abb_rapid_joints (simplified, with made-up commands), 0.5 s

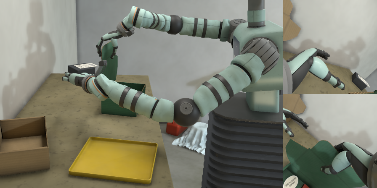R joints 99 25 -63 72 77 -99 97, 643 28 239, 14 -1 -99, 99 -1 14, 36, tips 13 15 105, 18 64 105, 4 64 105. L joints 51 35 -13 67 107 -40 40, 710 179 186, 22 -97 -14, -98 -22 -1, 81, tips 13 11 103, 18 -89 104, 3 -90 105. Torso joints 220. Base. Camera 307 1300 537, 13 -93 -34, -99 -15 4
T_ROB_R: MoveAbsJ [99.2,25.0,-62.6,71.8,77.5,-99.4,96.9], v10, fine, tool0;
T_ROB_R: g_MoveTo 36.1;
T_ROB_R: Set_thumb [13.0,15.0,104.7];
T_ROB_R: Set_index [18.2,63.7,105.3];
T_ROB_R: Set_middle [3.7,63.7,105.0];
T_ROB_L: MoveAbsJ [51.0,34.7,-12.5,66.7,106.9,-40.2,40.0], v10, fine, tool0;
T_ROB_L: g_MoveTo 80.6;
T_ROB_L: Set_thumb [13.0,10.5,103.2];
T_ROB_L: Set_index [17.8,-88.8,104.0];
T_ROB_L: Set_middle [3.4,-89.6,105.2];
Set_torso [220.3];
Set_base [0.0,0.0,0.0];

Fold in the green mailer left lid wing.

T_ROB_R: g_MoveTo 35.6;
T_ROB_R: Set_thumb [13.1,15.0,104.7];
T_ROB_R: Set_index [18.1,63.8,105.3];
T_ROB_R: Set_middle [3.4,63.6,105.4];
T_ROB_L: MoveAbsJ [51.3,33.4,-15.6,68.6,101.3,-35.9,44.3], v60, fine, tool0;
T_ROB_L: Set_thumb [13.2,10.6,103.2];
T_ROB_L: Set_index [17.7,-88.9,104.0];
T_ROB_L: Set_middle [3.5,-89.7,105.2];
Set_base [0.0,-0.1,0.0];
